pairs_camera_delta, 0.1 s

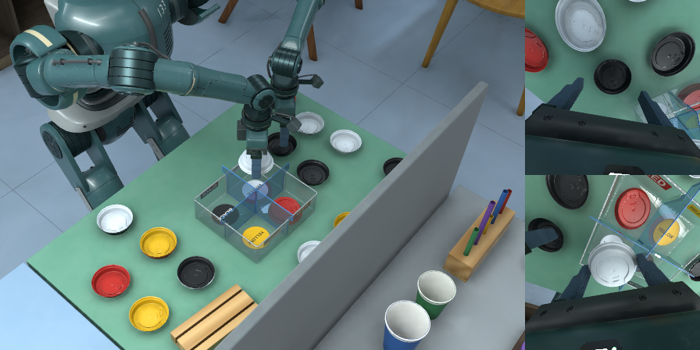R -15 -37 1599, -2 67 75, 0 75 -67, 83. L 49 -123 1737, -3 67 75, 8 74 -66, 98. Base. Camera 2072, 3 -66 -75

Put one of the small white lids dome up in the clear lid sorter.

R: position x=-1 y=+11 z=+15 rotation rx=+0.0 ry=-0.2 rz=-0.2 grip=-2 | L: position x=+0 y=+5 z=+6 rotation rx=+0.0 ry=-0.1 rz=+0.1 grip=-3 | base forward=+0 left=+0 turn_left=+0.0
